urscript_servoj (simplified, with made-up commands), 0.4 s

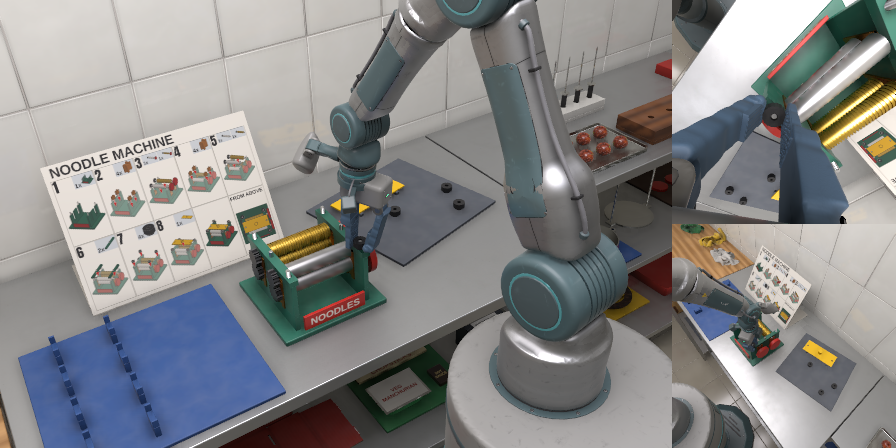R joints 4 18 127 3 31 66, 463 -20 143, 8 2 -100, 95 30 8, 23. Torso joints 233. Base. Camera -325 705 928, 62 -54 -57, -68 -73 -5
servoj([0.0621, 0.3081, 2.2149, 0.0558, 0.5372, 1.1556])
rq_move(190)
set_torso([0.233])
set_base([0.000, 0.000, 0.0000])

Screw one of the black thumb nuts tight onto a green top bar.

servoj([0.0485, 0.3039, 2.2191, -0.0580, 0.5323, 2.0256])
rq_move(254)
set_base([0.000, 0.000, 0.0003])
